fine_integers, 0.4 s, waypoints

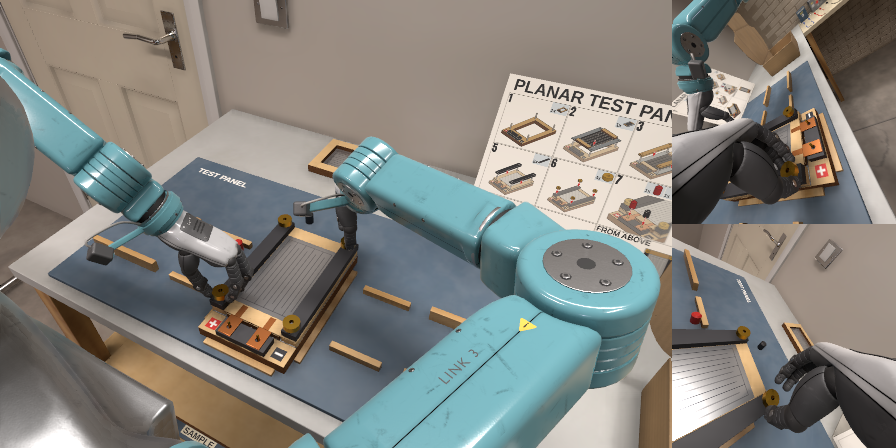R 574 -68 86, 1 0 -100, 86 51 0, 32, tips 15 23 124, 24 70 126, 6 70 125. L 388 55 68, 0 0 -100, -44 90 0, 17, tips 15 -31 124, 24 -63 125, 6 -63 125. Base. Camera 64 -313 614, 66 35 -67, 47 -88 0
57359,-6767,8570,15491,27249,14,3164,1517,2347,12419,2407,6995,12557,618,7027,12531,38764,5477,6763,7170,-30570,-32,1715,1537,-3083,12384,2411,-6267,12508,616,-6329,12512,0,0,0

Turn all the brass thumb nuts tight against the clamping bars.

57532,-6761,8507,11076,29410,33,3186,1468,2386,12421,2404,7002,12555,612,6960,12522,38873,5434,6838,2469,-31355,-113,213,1480,-4126,12096,2320,-5781,12379,642,-5643,12280,3,0,0
